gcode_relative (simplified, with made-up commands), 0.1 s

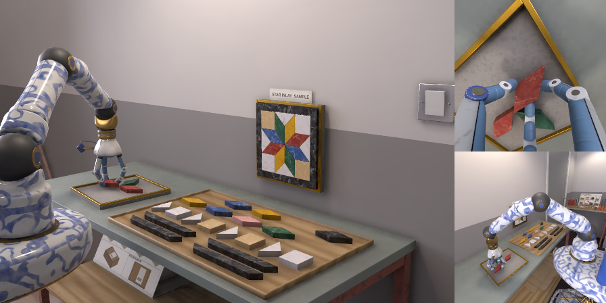R 489 361 35, -3 1 -100, 95 30 -3, 39, tips 0 -32 146, 23 12 146, -22 12 146. Base. Camera -325 -1110 491, 67 71 -22, 73 -69 -2

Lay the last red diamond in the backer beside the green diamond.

G91 G1 X-0.2 Y-0.6 Z-1.8 A0.0 B0.0 C0.0 S23.4
